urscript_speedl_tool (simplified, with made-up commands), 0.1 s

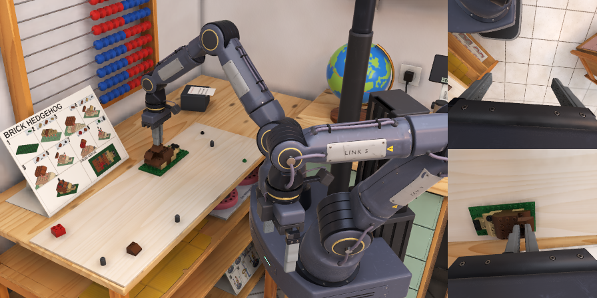R -216 892 1600, 0 100 0, -48 0 -88, 9. L 119 683 805, 0 100 0, 26 0 -97, 110. Base. Camera 1021, 1 50 87, 100 -1 0

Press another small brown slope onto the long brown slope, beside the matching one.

right: speedl(in_tool([-0.002, 0.001, 0.026, 0.01, -0.03, -0.01]), a=5)
right: rq_move(254)
left: speedl(in_tool([0.000, 0.000, 0.000, 0.00, 0.00, 0.00]), a=5)
left: rq_move(0)
set_base([0.000, 0.000, 0.00])
